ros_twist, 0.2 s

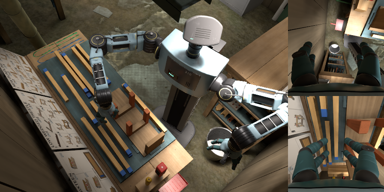R 474 -201 224, -1 0 -100, -97 25 1, 38, tips 19 -27 131, 19 27 131, -19 27 131, -19 -26 131. L 332 381 372, 0 0 -100, -5 -100 0, 112, tips 19 66 131, 19 -66 131, -19 -66 131, -19 66 131. Base. Camera 821 243 1414, -42 -27 -87, -61 79 5

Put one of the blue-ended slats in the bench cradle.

right_twist: {linear: {x: 0.000, y: -0.002, z: -0.215}, angular: {x: 0.00, y: 0.00, z: 0.00}}
right_gripper: {position: 0.038}
right_thumb: {thumb_x: 0.000, thumb_y: 0.000, thumb_z: 0.000}
right_index: {index_x: 0.000, index_y: 0.000, index_z: 0.000}
right_middle: {middle_x: 0.000, middle_y: 0.000, middle_z: 0.000}
right_ring: {ring_x: 0.000, ring_y: 0.000, ring_z: 0.000}
left_twist: {linear: {x: 0.000, y: 0.000, z: 0.000}, angular: {x: 0.00, y: 0.00, z: 0.00}}
left_gripper: {position: 0.112}
left_thumb: {thumb_x: 0.000, thumb_y: 0.000, thumb_z: 0.000}
left_index: {index_x: 0.000, index_y: 0.000, index_z: 0.000}
left_middle: {middle_x: 0.000, middle_y: 0.000, middle_z: 0.000}
left_ring: {ring_x: 0.000, ring_y: 0.000, ring_z: 0.000}
cmd_vel: {linear: {x: 0.000, y: 0.000}, angular: {z: 0.00}}
